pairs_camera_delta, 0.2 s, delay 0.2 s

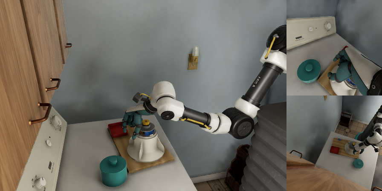R -55 147 851, -26 95 18, -64 -31 71, 27, tips 15 18 124, 15 76 125, 6 44 74, -10 40 66, -21 39 59. Base. Camera 634, 0 -91 -40

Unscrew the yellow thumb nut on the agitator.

position x=+30 y=-31 z=+25 rotation rx=+6.0 ry=+17.3 rz=-2.6 thumb thumb_x=+0 thumb_y=+0 thumb_z=+0 index index_x=+0 index_y=+0 index_z=+0 middle middle_x=+0 middle_y=+0 middle_z=+0 ring ring_x=+0 ring_y=+0 ring_z=+0 little little_x=+0 little_y=+0 little_z=+0 | base forward=+0 left=+0 turn_left=+0.0
